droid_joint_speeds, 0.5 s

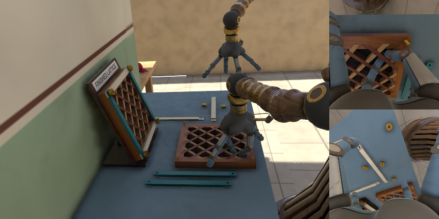R joints 75 88 -125 130 65 -65 -46, 441 -364 159, 0 0 -100, -28 96 0, 166, tips 0 -93 179, 146 0 158, 0 92 179, -146 0 158. L joints 63 55 -123 118 44 -83 23, 447 171 30, 0 0 -100, -69 72 0, 11, tips 0 15 179, 137 0 166, 0 -15 179, -146 0 157. Torso joints 510. Base. Camera 527 1216 713, 16 -89 -42, -99 -14 -9

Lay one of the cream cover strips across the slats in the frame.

[-0.43, -0.17, 0.17, -0.40, 0.14, -0.09, 0.09, 0.33, 0.000, 0.024, 0.000, 0.000, 0.000, 0.000, 0.000, -0.037, -0.001, 0.000, 0.000, 0.000, 0.02, 0.06, 0.08, 0.13, 0.08, -0.10, 0.04, 0.91, 0.000, 0.007, 0.000, 0.016, 0.000, -0.015, 0.000, -0.006, 0.000, 0.001, 0.000, 0.002, 0.000, 0.000, 0.000, 0.000]
